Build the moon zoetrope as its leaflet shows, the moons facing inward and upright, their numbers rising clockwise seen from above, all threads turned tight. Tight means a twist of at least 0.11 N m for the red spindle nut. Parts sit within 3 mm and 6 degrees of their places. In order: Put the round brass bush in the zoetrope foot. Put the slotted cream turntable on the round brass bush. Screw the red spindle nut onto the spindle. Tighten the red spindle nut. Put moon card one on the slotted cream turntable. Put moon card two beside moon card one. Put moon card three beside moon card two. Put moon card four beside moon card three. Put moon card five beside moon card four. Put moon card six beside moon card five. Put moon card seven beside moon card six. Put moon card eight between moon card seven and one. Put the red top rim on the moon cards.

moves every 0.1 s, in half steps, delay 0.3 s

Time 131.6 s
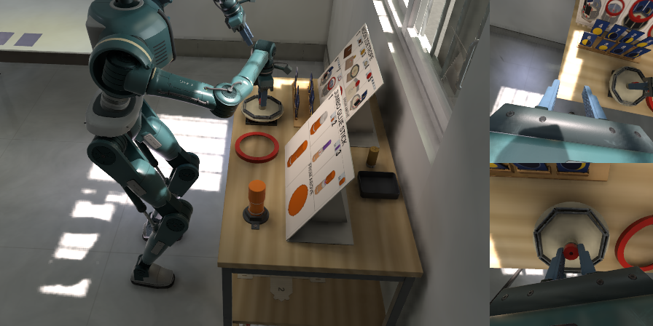C542 R518756620499600500511500401025e487707552 L508725678550587497495500400044e436682740

R504504499500620500500
R503504496500620500500
R503504496500620500500
R503504496500614500500
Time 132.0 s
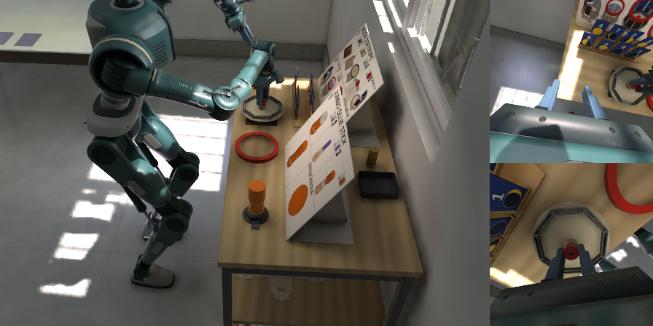C542 R518756620500600500430500428025e485711554 L508725678550587497495500400044e436682740

R503504496500572500500
R503504496500526500500
hold
hold
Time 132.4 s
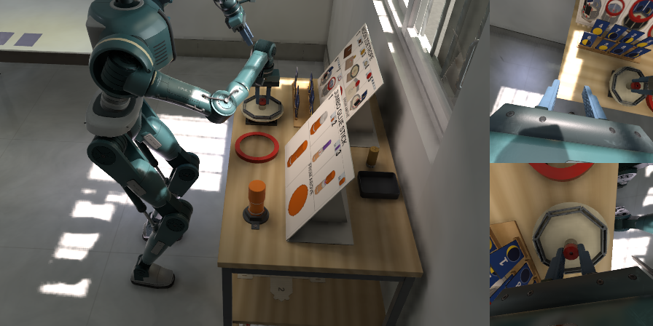C542 R518756620500600500400500507025e483716556 L508725678550587497495500400044e436682740

R500500500
hold
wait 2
R500502498500450500510
R503502496500402500500
